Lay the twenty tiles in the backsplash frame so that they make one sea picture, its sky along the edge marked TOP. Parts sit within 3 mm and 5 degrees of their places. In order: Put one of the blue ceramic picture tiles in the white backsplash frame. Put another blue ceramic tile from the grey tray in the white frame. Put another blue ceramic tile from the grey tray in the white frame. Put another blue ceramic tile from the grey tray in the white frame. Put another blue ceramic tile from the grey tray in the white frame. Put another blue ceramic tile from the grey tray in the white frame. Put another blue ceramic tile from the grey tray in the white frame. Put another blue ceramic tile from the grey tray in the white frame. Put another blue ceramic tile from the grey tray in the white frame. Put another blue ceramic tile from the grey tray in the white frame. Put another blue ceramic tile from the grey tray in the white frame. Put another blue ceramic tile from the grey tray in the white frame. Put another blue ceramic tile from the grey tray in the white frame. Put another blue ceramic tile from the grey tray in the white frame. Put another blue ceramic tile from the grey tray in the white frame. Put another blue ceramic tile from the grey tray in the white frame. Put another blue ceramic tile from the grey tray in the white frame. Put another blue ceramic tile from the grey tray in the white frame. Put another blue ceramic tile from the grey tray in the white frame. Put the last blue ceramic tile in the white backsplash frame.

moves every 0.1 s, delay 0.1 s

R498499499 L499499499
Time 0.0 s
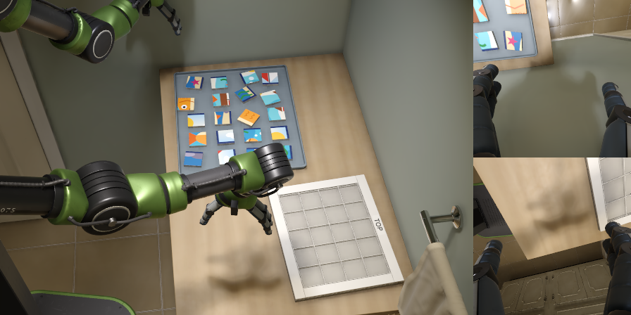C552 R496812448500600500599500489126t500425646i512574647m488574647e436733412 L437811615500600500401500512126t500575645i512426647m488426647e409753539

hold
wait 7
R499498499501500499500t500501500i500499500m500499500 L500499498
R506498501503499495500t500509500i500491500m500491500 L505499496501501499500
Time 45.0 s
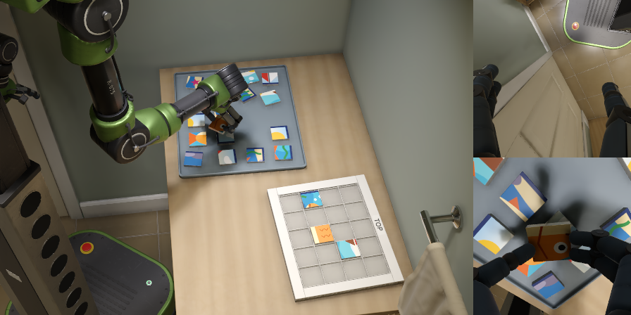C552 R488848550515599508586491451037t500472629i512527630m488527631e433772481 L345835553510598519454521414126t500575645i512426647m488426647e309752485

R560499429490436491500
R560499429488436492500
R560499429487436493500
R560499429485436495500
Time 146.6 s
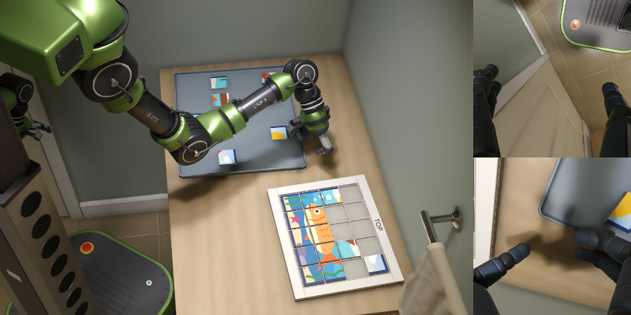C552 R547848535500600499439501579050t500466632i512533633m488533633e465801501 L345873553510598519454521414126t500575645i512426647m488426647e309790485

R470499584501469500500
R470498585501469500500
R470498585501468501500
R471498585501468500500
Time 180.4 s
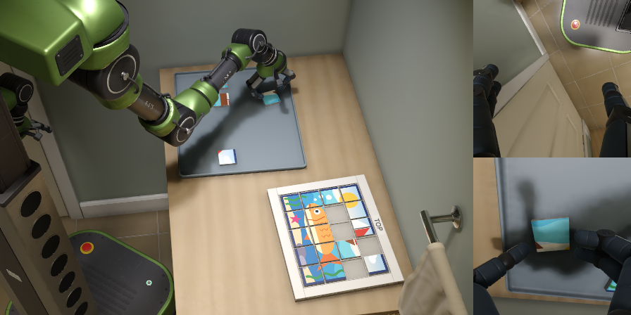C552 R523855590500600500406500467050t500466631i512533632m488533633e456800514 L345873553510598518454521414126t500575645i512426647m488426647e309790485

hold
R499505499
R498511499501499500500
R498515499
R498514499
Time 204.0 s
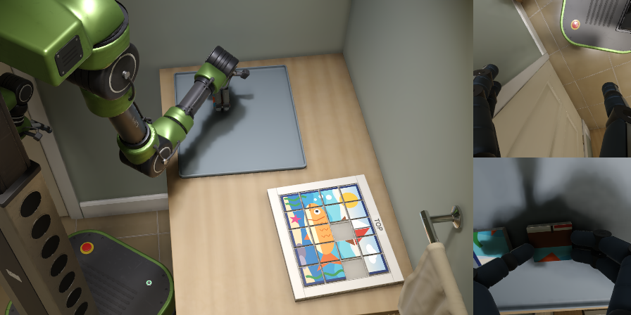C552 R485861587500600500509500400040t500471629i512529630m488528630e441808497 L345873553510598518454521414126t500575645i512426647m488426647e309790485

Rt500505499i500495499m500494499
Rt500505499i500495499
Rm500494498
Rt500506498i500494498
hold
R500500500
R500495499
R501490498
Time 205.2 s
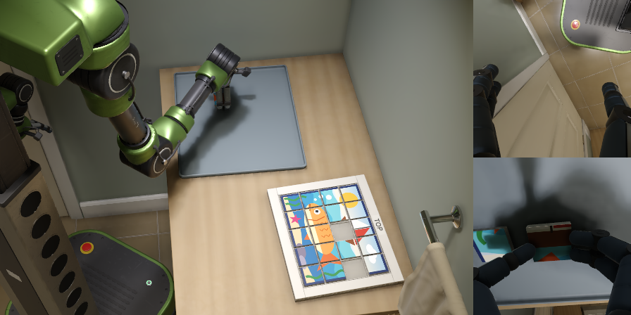C552 R486857586500600500509500400037t500473629i512527631m488527631e441808496 L345873553510598518454521414126t500575645i512426647m488426647e309790485

R544478434500498500500
R549485426
R552491422500498500500
R553496420
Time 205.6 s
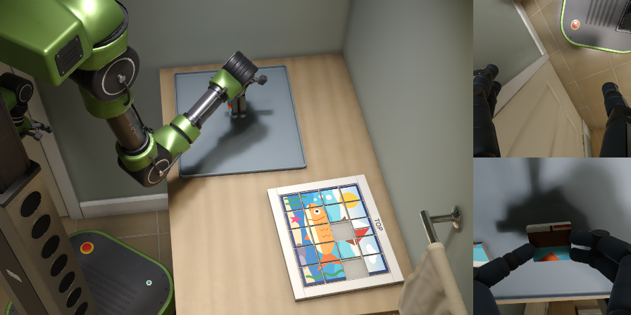C552 R499849567500600500510500401037t500472629i512527631m488527631e441809490 L345873553510598518454521414126t500575645i512426647m488426647e309790485

R553498420500498500500
R554499420
R554499420499498500500
R554500420
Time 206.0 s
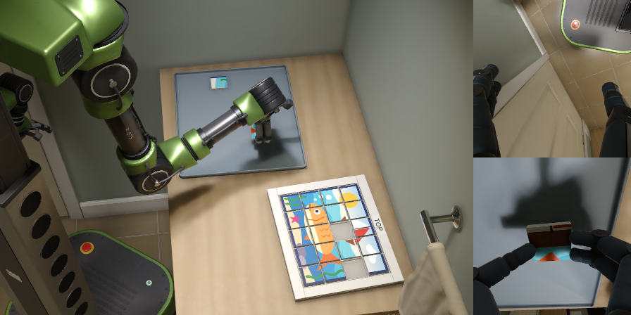C552 R515848543500600501512501401037t500472629i512527631m488527631e443809486 L345873553510598518454521414126t500575645i512426647m488426647e309790485

R554500419499498500500
R554500419
R554500419499498500500
R553499420
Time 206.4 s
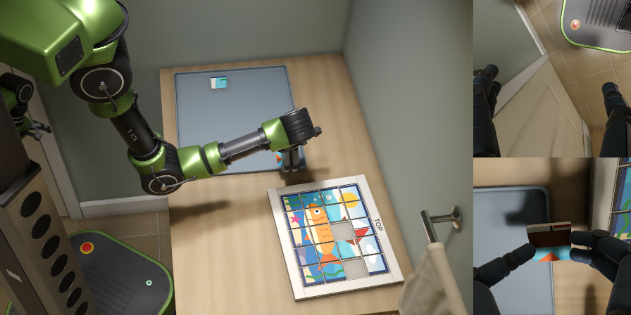C552 R532849518499600501514501401037t500472629i512527631m488527631e452807483 L345873553510598519454521414126t500575645i512426647m488426647e309790485

R553500420
R553501420499498499500
R551505422
R547509428
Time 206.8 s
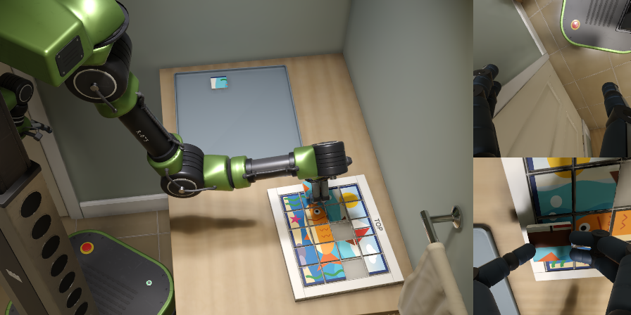C552 R549849493499600501515501401037t500472629i512527631m488527631e467803478 L345873553510598519454521414126t500575645i512426647m488426647e309790485

R538512441
R528513456499499500500
R517510473
R509506486
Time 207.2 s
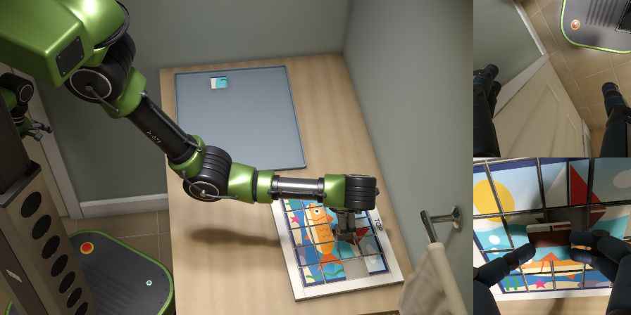C552 R562853473499600500517501401037t500472629i512527631m488527631e480795470 L345873553510598519454521414126t500575645i512426647m488426647e309790485

R503503494
hold
R499500499500500499500
R499499500
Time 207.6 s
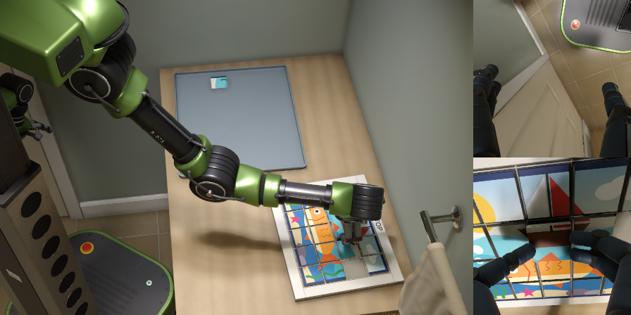C552 R564855469499600500517500401037t500472629i512527631m488527631e483793469 L345873553510598519454521414126t500575645i512426647m488426647e309790485

hold
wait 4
R498498501
hold
hold
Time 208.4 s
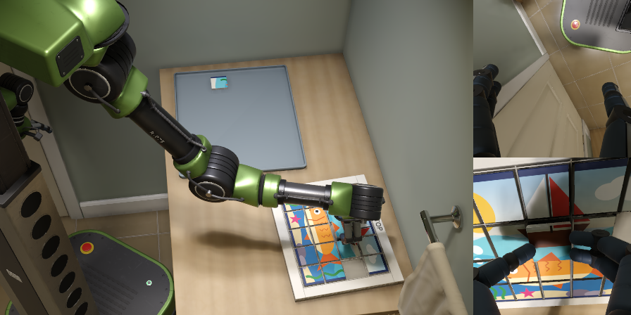C552 R564855469500600500517500401037t500472629i512527631m488527631e483793469 L345873553510598519454521414126t500575645i512426647m488426647e309790485

hold
R499501500
R500503500
R500505499500501500500
R500506499
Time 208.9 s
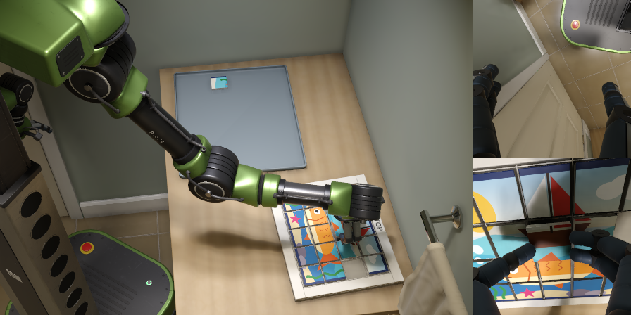C552 R564855470500600500517500401037t500472629i512527631m488527631e483793469 L345873553510598519454521414126t500575645i512426647m488426647e309790485

R499506500
R499505500t500505498i500496499m500496499
R499503500t500502500i500499500m500498500
Rt500499500i500501500m500501500
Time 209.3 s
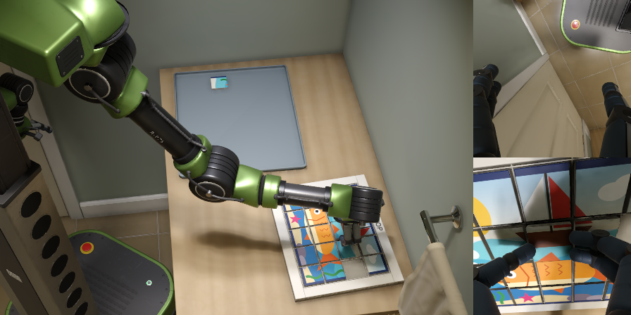C552 R564857469500600500516500401037t500472629i512527631m488527631e483793469 L345873553510598519454521414126t500575645i512426647m488426647e309790485

Rt500497500i500502500m500502500
Ri500503500m500503500
hold
hold
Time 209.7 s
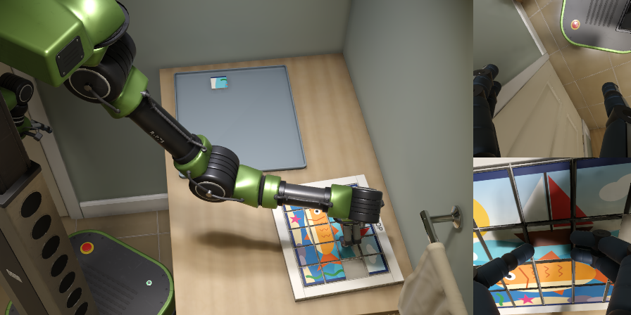C552 R564858469500600500516500401041t500470629i512529631m488529631e483793469 L345873553510598519454521414126t500575645i512426647m488426647e309790485

hold
R499495501i500499500m500500499
R498489503t500496503i500503502m500503502
R493483510
R486479520
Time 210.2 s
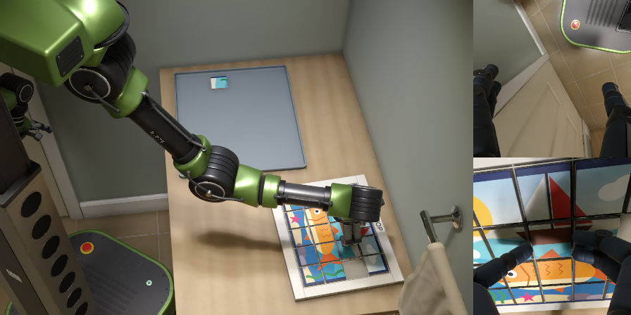C552 R564856470500600500516500401046t500468630i512531632m488531632e483793469 L345873553510598519454521414126t500575645i512426647m488426647e309790485

R476478538
R466479555t500499500m500501500
R457484569500501500500
R452490577
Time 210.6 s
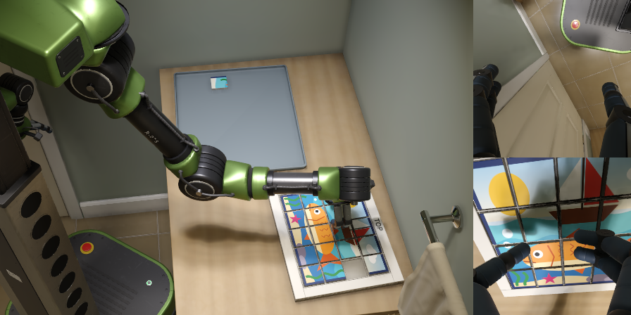C552 R558850482500600500516500401050t500466632i512533633m488533633e476798473 L345873553510598519454521414126t500575645i512426647m488426647e309790485

R449495581
R448497582501501500500
R448498583501501500500
R448499583
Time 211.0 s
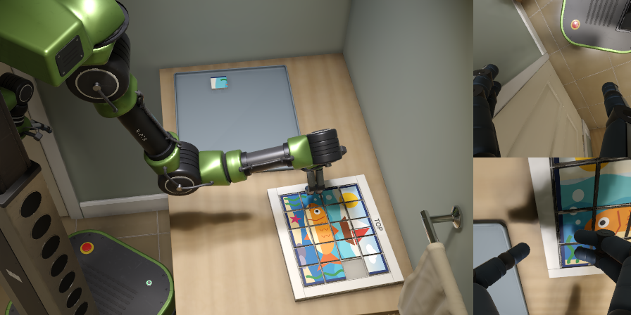C552 R543848507500600499515499401051t500465632i512533633m488533633e462804481 L345873553510598519454521414126t500575645i512426647m488426647e309790485

R448499583501501501500
R448500582
R448499582501502500500
R448499583
